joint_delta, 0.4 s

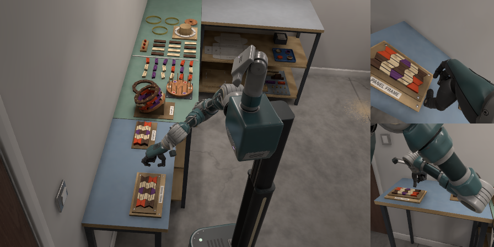R joints 8 41 -35 133 8 -88 62, 411 -132 98, 1 6 -100, 98 -19 0, 19, tips 17 23 106, 17 70 108, 6 44 71, -10 40 63, -22 40 57. Torso joints 825. Base. Camera 570 1023 1433, -18 -72 -67, -98 20 5

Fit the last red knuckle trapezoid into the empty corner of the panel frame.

R517539535537543449476501t500500500i500500500m500499503r500500502l500500502 B500500500
